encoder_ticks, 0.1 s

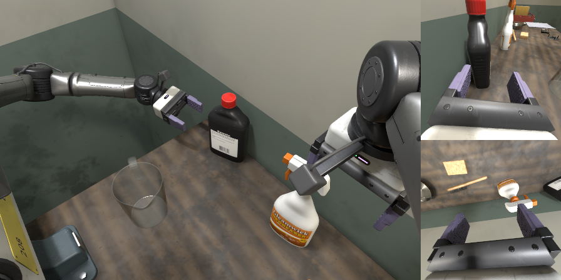R joints 119 58 -103 104 108 -98 46, 484 -328 372, 0 0 -100, 0 100 0, 94. L joints 43 50 -62 95 148 -35 79, 541 153 125, 26 -96 -13, -96 -24 -16, 72. Torso joints 426. Camera 219 -380 708, 39 54 -75, 78 -63 -4
3407,2709,879,3233,3276,930,2566,94,2539,2612,1347,3125,3736,1649,2943,72,426

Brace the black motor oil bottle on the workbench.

3407,2709,879,3233,3275,931,2567,94,2415,2559,1475,3118,3720,1697,2976,72,426
